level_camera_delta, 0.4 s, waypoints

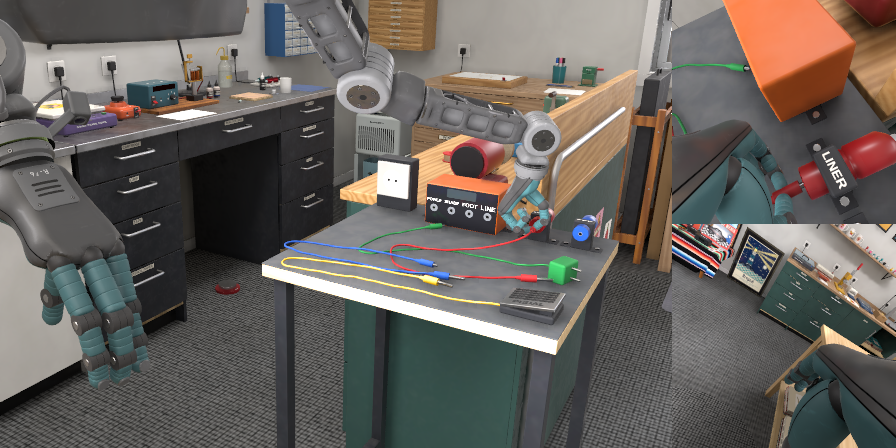R -191 261 480, 0 100 0, 75 0 -66, 96, tips 15 -12 123, 21 106 124, 4 106 125, -13 107 122. L 418 476 1335, 51 85 -9, 76 -50 -41, 0, tips 17 -35 106, 19 -54 109, 7 -45 62, -10 -43 56. Base. Camera 508, 0 33 95, 100 -1 0

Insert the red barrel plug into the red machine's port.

R501500501500500500500 L509495512500500500500t506472477i508529473m500500500r500500500 B500500500
